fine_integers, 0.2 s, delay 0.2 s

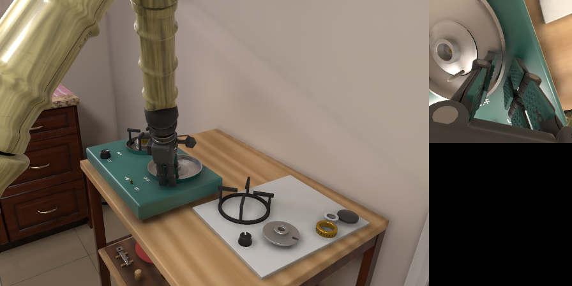R 674 -54 86, 23 13 -97, -84 -48 -26, 22. Camera 19 -689 602, 74 53 -40, 60 -80 3
67351,-5388,8637,-25109,14608,-1914,2169

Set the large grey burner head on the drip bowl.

67115,-5618,9265,-25101,14604,-1927,2169
